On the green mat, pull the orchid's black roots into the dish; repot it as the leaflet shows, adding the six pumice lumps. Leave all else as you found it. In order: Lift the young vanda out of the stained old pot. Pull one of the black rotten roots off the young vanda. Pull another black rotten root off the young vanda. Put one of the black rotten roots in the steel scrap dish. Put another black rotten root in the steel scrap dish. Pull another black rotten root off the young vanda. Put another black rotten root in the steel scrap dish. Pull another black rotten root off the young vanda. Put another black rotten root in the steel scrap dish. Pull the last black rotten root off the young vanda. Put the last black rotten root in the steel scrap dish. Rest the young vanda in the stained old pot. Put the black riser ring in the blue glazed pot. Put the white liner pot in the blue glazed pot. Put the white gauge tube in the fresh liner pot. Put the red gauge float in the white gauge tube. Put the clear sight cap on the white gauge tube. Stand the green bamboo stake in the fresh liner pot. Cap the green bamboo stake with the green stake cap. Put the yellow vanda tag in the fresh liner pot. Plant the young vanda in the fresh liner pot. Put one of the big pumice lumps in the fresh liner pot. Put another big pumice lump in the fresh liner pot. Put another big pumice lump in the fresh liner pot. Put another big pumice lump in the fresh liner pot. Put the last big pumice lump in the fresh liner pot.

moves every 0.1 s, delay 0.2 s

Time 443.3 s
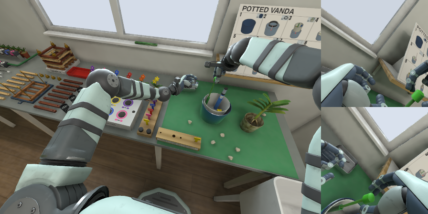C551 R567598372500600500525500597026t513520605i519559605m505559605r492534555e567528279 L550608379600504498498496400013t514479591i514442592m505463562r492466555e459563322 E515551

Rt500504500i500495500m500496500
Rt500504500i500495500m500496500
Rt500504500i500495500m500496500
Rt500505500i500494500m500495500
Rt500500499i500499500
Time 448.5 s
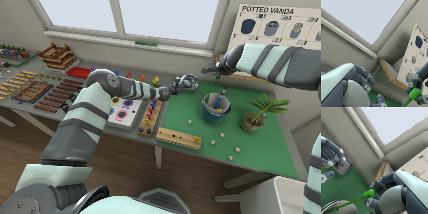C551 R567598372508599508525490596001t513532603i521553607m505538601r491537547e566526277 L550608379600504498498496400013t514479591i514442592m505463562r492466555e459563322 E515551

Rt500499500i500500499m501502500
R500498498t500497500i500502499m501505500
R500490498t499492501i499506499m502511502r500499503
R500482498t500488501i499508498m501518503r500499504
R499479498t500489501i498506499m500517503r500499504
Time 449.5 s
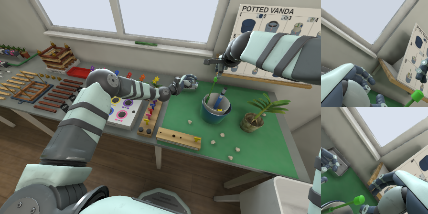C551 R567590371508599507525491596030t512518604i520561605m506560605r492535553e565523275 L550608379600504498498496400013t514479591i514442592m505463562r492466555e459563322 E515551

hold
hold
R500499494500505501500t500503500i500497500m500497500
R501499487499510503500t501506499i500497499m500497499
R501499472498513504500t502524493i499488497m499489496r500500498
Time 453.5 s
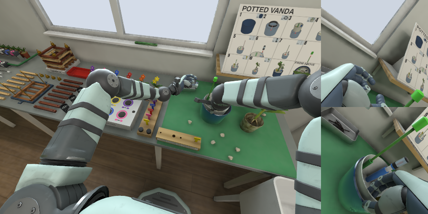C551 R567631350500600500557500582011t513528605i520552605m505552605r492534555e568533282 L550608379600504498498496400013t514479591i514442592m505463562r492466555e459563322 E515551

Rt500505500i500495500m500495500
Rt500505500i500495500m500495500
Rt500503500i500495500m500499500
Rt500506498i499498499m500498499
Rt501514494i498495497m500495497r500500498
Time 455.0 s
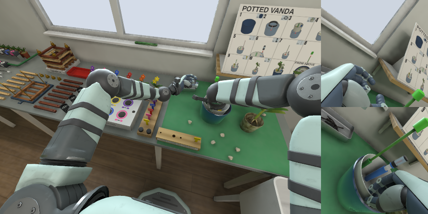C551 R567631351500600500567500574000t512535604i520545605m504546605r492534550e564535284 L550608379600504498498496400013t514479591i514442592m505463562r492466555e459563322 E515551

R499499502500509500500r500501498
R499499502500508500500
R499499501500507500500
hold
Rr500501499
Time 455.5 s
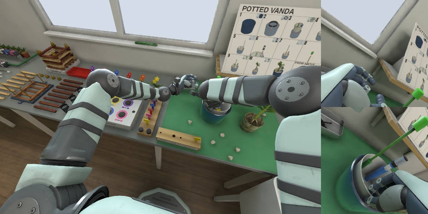C551 R566631352500600499578501562000t512535604i520545605m504546605r492535548e560538287 L550608379600504498498496400013t514479591i514442592m505463562r492466555e459563322 E515551

R500499499501501500500
hold
R500499499500500500500
hold
Rt502515494i498493497m500493497 L497499499t500498500i500502500
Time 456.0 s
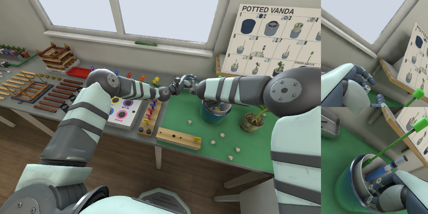C551 R566631353500600500580500560000t512535604i520545605m504546605r492536547e559538287 L550608379600504498498496400013t514479591i514442592m505463562r492466555e459563322 E515551

Rt501505498i499498499m500498499 L484499499t500497499i500503499
Rt500499500i500501500m500501500 L471495499t500499500i500501500
R500498498 L471479499501501500500t500498499i500502499
R500496498i500501500m500501500 L481466498501502500500t501500500i500500501
R500486498500499500500t500500499i500501500m500501500 L505475496501503499500
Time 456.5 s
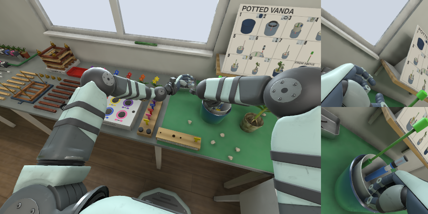C551 R566631352500600500580500560001t512534605i520546605m504548605r492536547e559538287 L542606379600505498498496400011t514477590i514444591m505463562r492466555e452559322 E515551

R500475498500497500500t500497500i500503500m500503500 L527494494501503500500t500501500i500499500
R501471497500492500500t500491500i500507500m500507500r500499502 L537510494501502500500
R501471495500486500500t501489500i500510500m500510500r500498505 L538519494502502500500
R501472495500483500500t501488500i500512500m501512500r500498507 L537523494
R500472496500482500500t501491500i500508500m501508500 L535522494501502500500
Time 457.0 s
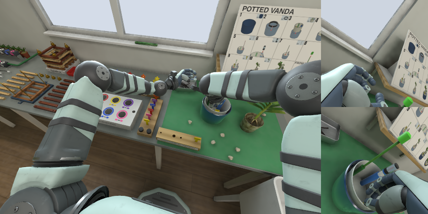C551 R566621352500600500574500567010t512529605i520551605m504552605r492535548e562529281 L550601377600504494494498400011t514477590i514444591m505463562r492466555e460561322 E515551

R501471499500483500500m501503500r500500504 L532519494
R503471504500483500500 L526516494501501500500
R505472509500483500500t500499500 L515509496
R506472514500483500500r500500501
R507472519500482500500
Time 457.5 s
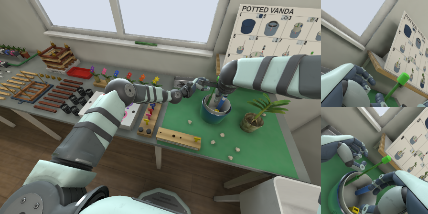C551 R567605353501600500548499588030t513518604i520561605m505561605r492534555e569520271 L567612375599504491491500400011t514477590i514444591m505463562r492466555e472573320 E515551

R509472522500482500500
R510472523501483501500
R510476522501485501500
R507493516500489500500
R502508508500494500500
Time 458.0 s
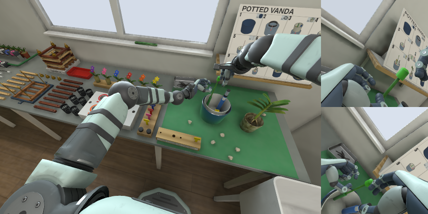C551 R572590365500600501518499598030t513518604i520561605m505561605r492534555e574522271 L567612375600504491491500400011t514477590i514444591m505463562r492466555e472573320 E515551

R500510502
hold
hold
hold
hold
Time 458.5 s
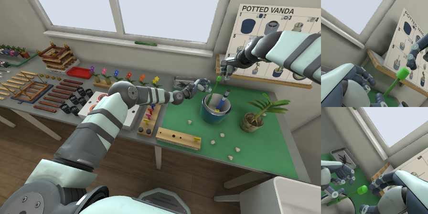C551 R573592368500600501510499600030t513518604i520561605m505561605r492534555e575524273 L567612375600504491491500400011t514477590i514444591m505463562r492466555e472573320 E515551

hold
R498500499
hold
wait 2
L505498495500501499500
L510498492
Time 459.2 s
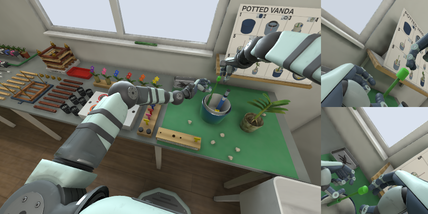C551 R573592368500600501510499600030t513518604i520561605m505561605r492534555e575524273 L567612375600504491491500400011t514477590i514444591m505463562r492466555e472573320 E515551

L512498493
L511499496
L506499498
hold
hold
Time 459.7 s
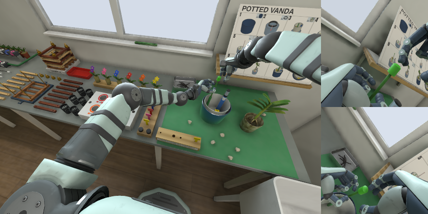C551 R573592368500600501510499600030t513518604i520561605m505561605r492534555e575524273 L573612373599503490490500401011t514477590i514444591m505463562r492466555e475574319 E515551

R499499499 L499499498
hold
hold
hold
L499499498
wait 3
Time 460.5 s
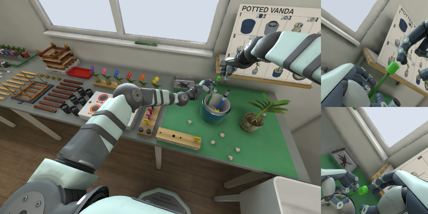C551 R573592368500600501510499600030t513518604i520561605m505561605r492534555e575524273 L573612372599503490490500401011t514477590i514444591m505463562r492466555e475574319 E515551

Lt500497500i500503500
Lt500495500i500505500
hold
Li500505500
Li500505500
Lt500499500
Lt500499500i501505500
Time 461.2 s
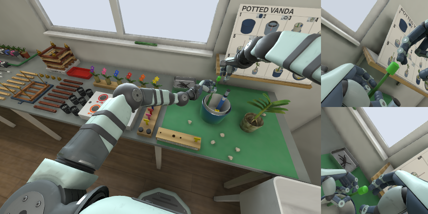C551 R573592368500600501510499600030t513518604i520561605m505561605r492534555e575524273 L573612372599503490490500400003t514472590i515450592m505463562r492466555e475574319 E515551

Lt500497500i501505500
Lt500497500i501505500
Lt500496500
Lt500499499i500502498
Lt501496497i501504496m500500498r500500498
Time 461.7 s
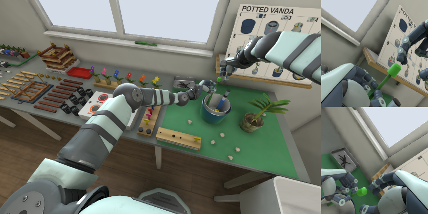C551 R573592368500600501510499600030t513518604i520561605m505561605r492534555e575524273 L573612372599503490490500400000t514470591i516455593m505463562r492466555e475574319 E515551

Lt501493496i501507495m500500497
Lt501493496r500500497
Lt501493497i501507497m500500497
Lt501493497m500500497r500500498
Lr500500498
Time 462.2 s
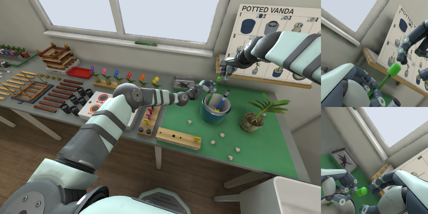C551 R573592368500600501510499600030t513518604i520561605m505561605r492534555e575524273 L573612372599503490490500400000t515469589i516456591m505463559r492466553e475574319 E515551

Li502507496m500500497r500500498
hold
Lt501493497m500500497r500500498
hold
R499500498
R499502496 Lm500499498r500499498
R500504495
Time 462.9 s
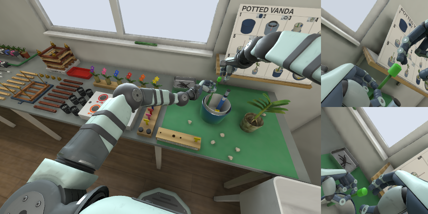C551 R573592368500600501510499600030t513518604i520561605m505561605r492534555e575524273 L573612372599503490490500400000t515469590i516456592m506463554r492466549e475574319 E515551

R500505496
R500506497
R499508497 Lr499499499
R499507497
Ri499497500
